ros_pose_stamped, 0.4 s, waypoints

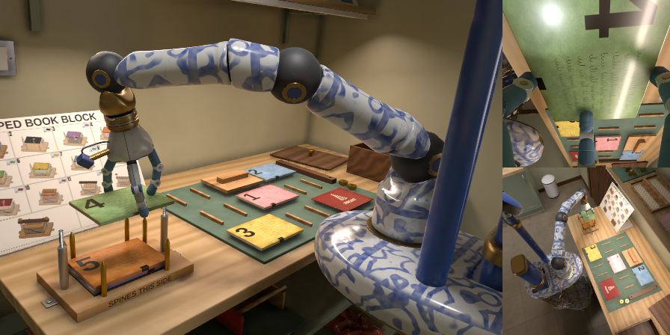R 443 412 173, -1 -28 -96, 83 -53 15, 95, tips 0 -68 146, 71 42 145, -13 8 147. Base. Camera -265 873 508, 64 -71 -31, -72 -69 8
pose: {position: {x: 0.4427, y: 0.4120, z: 0.1732}, orientation: {x: 0.872, y: 0.468, z: -0.070, w: 0.121}}
gripper: {position: 0.0951}
thumb: {thumb_x: 0.0000, thumb_y: -0.0682, thumb_z: 0.1464}
index: {index_x: 0.0712, index_y: 0.0422, index_z: 0.1446}
middle: {middle_x: -0.0135, middle_y: 0.0081, middle_z: 0.1467}
base: {forward: 0.0000, left: 0.0000, turn_left: 0.000}

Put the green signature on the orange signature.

pose: {position: {x: 0.4329, y: 0.4294, z: 0.1295}, orientation: {x: 0.873, y: 0.468, z: -0.068, w: 0.118}}
gripper: {position: 0.0802}
thumb: {thumb_x: 0.0000, thumb_y: -0.0598, thumb_z: 0.1477}
index: {index_x: 0.0631, index_y: 0.0317, index_z: 0.1484}
middle: {middle_x: -0.0134, middle_y: 0.0080, middle_z: 0.1468}
